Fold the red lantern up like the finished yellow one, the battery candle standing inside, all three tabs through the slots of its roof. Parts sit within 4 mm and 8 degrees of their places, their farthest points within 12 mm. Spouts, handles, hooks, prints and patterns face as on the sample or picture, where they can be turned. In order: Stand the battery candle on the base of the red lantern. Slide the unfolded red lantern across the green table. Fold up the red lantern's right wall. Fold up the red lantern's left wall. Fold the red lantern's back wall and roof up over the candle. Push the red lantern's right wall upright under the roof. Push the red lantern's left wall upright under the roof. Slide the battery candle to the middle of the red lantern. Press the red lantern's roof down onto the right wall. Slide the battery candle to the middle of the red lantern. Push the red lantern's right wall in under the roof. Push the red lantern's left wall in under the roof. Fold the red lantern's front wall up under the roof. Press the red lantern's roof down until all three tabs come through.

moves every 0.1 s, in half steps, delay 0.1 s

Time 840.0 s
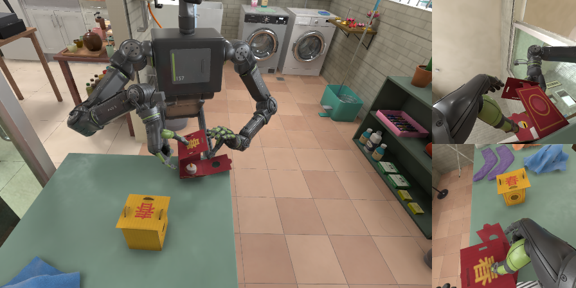C539 R481625385574567507467544417051t515501625i515592625m506543574r490540566l479539560e390621421 L506632405440502420502600501092t515507624i521400625m504400625r488399622l472402605e576645504

R494492501 L480512486496498502500
R496492500 L474512479496496502500
L474510479496496502500
L479506484t500503499i500497500m500496500r500497500l500498499
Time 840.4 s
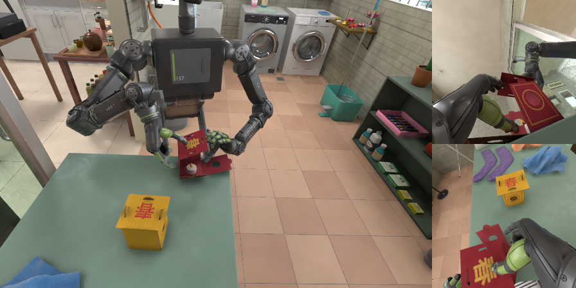C539 R480624384574567507467544417051t515501625i515592625m506543574r490540566l479539560e389621421 L501634400442499419501600499092t515507624i521400625m504400625r488399622l472402605e570649500

L488504490498498501500
L496502497t500505499i500496499m500495500r500495500l500497499
Lt500505499i500497499m500495499r500495499l500496498
L501500502l500495498
